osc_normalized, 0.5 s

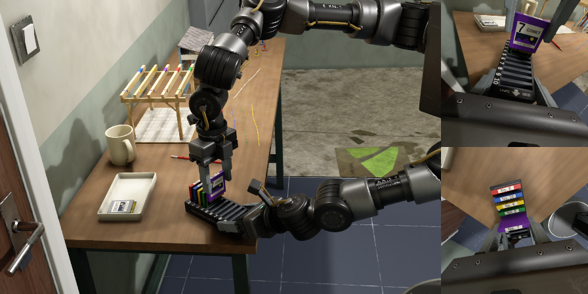R 616 -360 98, 0 0 -100, -99 -17 0, 56. L 612 -306 23, 15 -90 -42, -99 -17 0, 75. Camera 1190 527 770, -49 -73 -48, -80 59 -8

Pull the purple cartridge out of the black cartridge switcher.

[0.001, 0.001, 0.245, 0.000, 0.000, 0.000, 0.15, 0.000, 0.001, 0.000, 0.000, 0.000, 0.000, -0.18]
